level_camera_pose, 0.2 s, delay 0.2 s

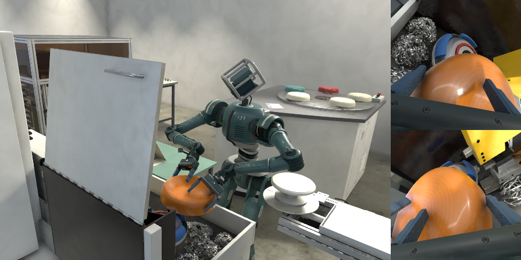R -56 745 1402, -43 55 -71, -66 34 67, 110. L 37 759 1229, -71 58 -39, -69 -51 51, 110. Base. Camera 1747, 1 32 95, 100 -3 0
R486686600457555429434534567110 L509690557429558461431449551110 B500500500

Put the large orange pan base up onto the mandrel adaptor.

R486685595460554426432537564110 L505689556426558465433445551110
